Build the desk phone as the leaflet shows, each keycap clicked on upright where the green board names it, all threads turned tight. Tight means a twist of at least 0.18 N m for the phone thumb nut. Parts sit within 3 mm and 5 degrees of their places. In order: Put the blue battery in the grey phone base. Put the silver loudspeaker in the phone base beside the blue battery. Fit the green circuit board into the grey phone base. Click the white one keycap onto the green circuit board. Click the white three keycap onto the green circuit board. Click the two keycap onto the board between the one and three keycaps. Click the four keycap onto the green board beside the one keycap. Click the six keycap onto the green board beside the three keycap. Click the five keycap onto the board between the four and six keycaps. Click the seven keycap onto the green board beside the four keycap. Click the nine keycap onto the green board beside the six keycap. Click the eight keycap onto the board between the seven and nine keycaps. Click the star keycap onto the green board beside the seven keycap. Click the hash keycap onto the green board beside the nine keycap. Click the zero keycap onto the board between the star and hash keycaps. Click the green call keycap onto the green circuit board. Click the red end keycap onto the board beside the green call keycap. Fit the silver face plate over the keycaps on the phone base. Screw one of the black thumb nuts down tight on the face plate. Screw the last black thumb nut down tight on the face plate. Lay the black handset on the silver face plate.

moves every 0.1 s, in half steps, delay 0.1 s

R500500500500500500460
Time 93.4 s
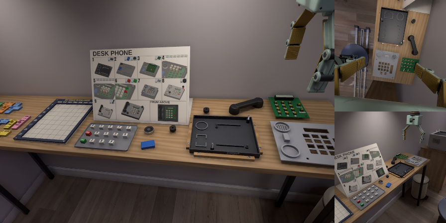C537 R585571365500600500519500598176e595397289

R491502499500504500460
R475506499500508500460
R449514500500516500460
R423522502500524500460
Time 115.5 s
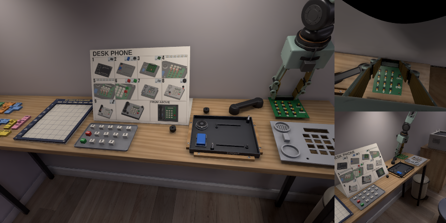C537 R610621414505596526598500480069e607437334

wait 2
R500484500
R498464499
R486438492
R468428484
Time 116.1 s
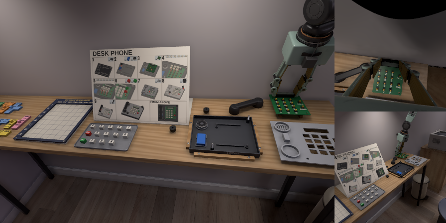C537 R610616414505596527598501480069e606434332

R439446469
R414476457
R400500454
R397500450
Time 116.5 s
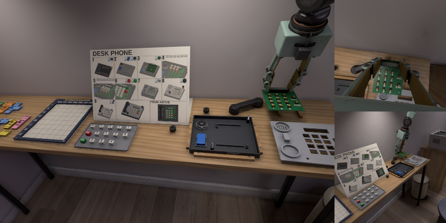C537 R596607407505596527598500480069e599425324

R397500447
R397504447
R399504446497498501500
R399502446
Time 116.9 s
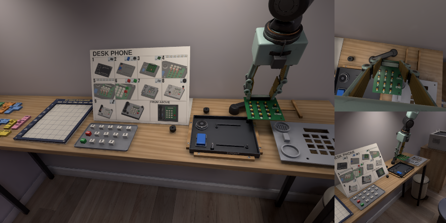C537 R575607397506596527598500480069e584422319

R399502446
R400506449
R413526454498498503500
R431548463
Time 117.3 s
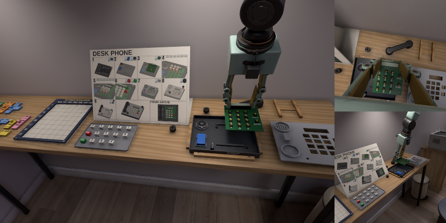C537 R554607387506596527598499481069e569421314

R460554477
R485546489
R502524497
hold
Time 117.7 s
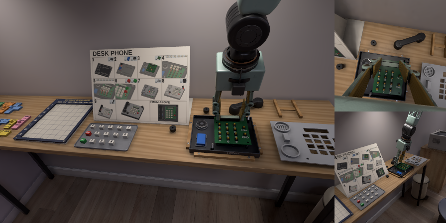C537 R546617383505596527598500482069e560427316

R501500498
hold
hold
hold
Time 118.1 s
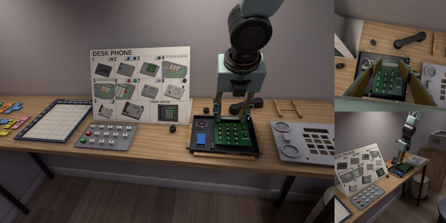C537 R547617383504596526598501482069e561427317

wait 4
R499502502500502500500
R501506503
R501508503
R500506500
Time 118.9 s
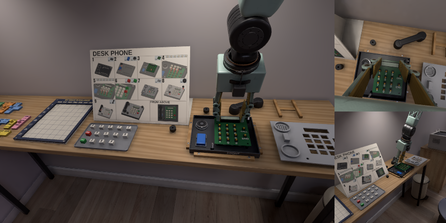C537 R547618383505596526598500481069e561428318

R500506500
R500510500
R500512500
R500508500
